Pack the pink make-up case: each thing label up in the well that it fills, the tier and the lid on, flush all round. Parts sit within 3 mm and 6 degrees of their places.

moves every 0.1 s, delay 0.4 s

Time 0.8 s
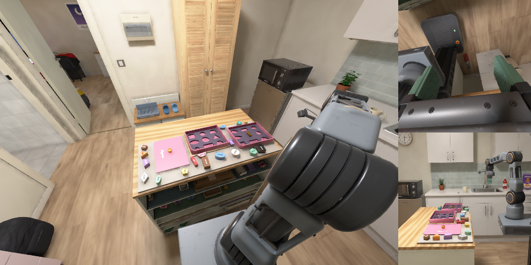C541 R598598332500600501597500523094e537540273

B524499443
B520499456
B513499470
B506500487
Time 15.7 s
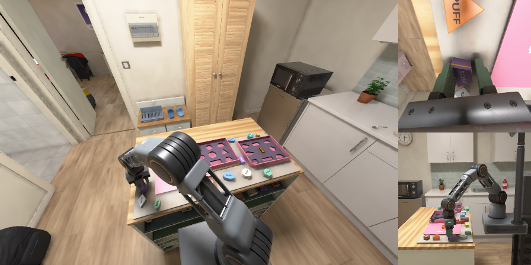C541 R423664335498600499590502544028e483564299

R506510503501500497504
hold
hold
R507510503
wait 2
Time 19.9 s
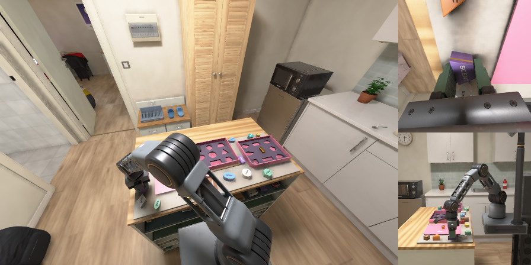C542 R425666330500600500591500542031e483563296

hold
R500494500
R501487501
R507478504500497500500
R514471509500494500500
R526472517500490500500
R535479525500488500500
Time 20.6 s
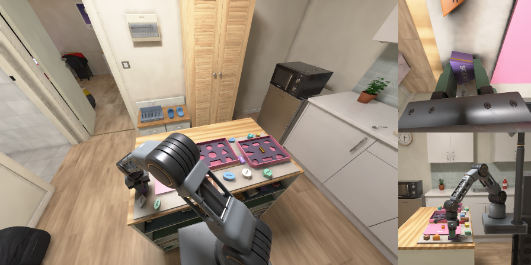C542 R425664330500600500591500542031e484562296

R541488528500486499500
R543495529500485499500
R543499530500484500500
R544500530500484500500
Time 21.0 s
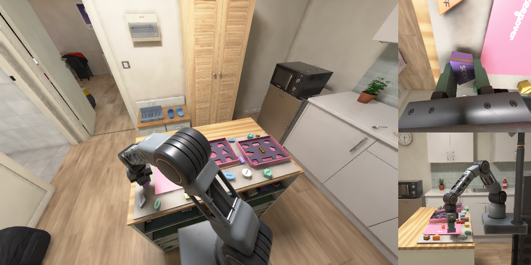C541 R433653336500600500585500552031e493555295

R544500530500485500500
R543500529500485499500
R542500530500484499500
R543500530500484500500
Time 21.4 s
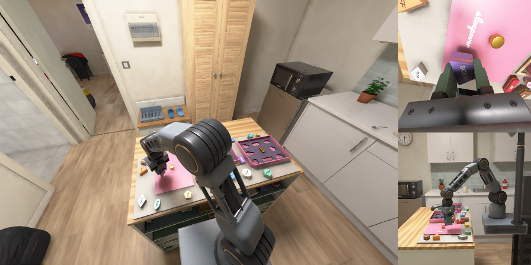C542 R452651349500600500571501570031e502552299

R543500530501485500500
R543500530501485500500
R543500530500484499500
R543500529500484499500
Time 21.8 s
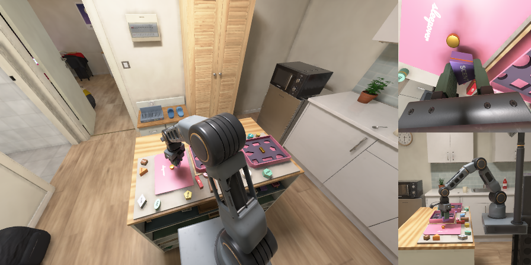C542 R474651364500600499550501587031e509552304

R542500529500485500500
R543500530500485500500
R543500531501484500500
R543500530501484500500
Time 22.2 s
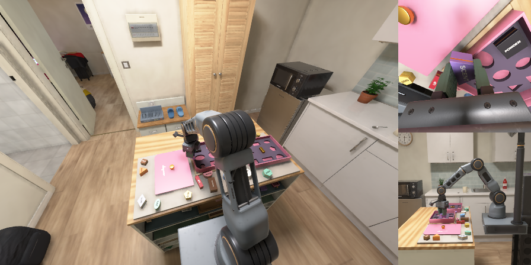C542 R490651375500600500531500595031e516554309

R543500530500485499500
R542501529500485499500
R539502528500485500500
R535504525501486500500
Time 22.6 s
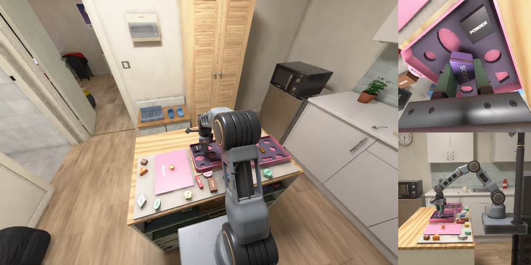C542 R510651388500600500507500600031e523558317

R527506519501489500500
R518506513500492500500
R509504506500495500500
hold
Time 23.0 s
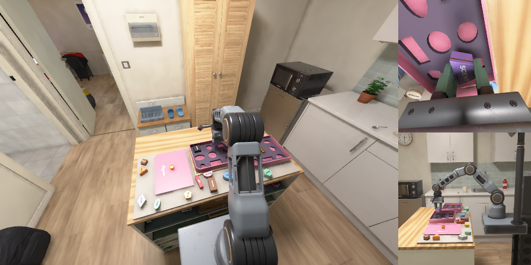C542 R529652402500600500482500598031e530565325

R500500500
hold
R500502500
R500510500
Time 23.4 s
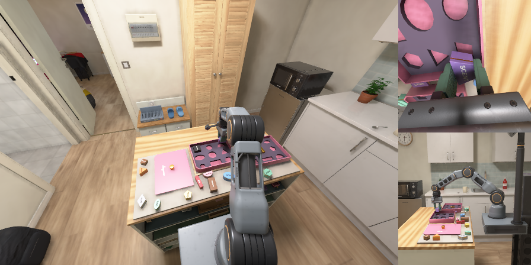C542 R535654405500600500474500597031e532568328

R500519500
R500522500
R500518500
R500514500
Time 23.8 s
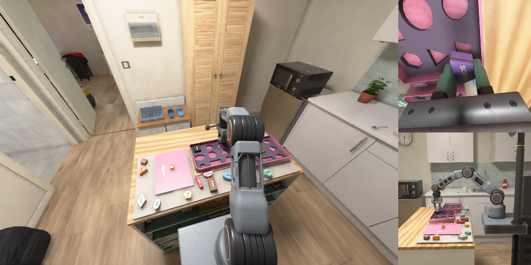C541 R535654405500600500474500597031e532569328

R500510500
R500506500
hold
hold
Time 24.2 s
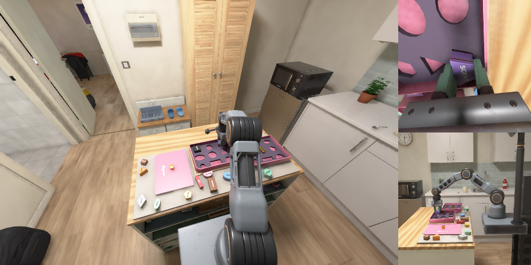C542 R535664405500600500474500597031e533572331

R500500500500501500510
R500500500500501500508
R500500500500500500500
hold
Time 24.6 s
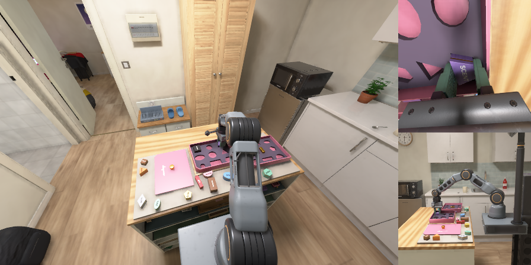C541 R535665405500600500474500597031e533573331

hold
hold
hold
hold
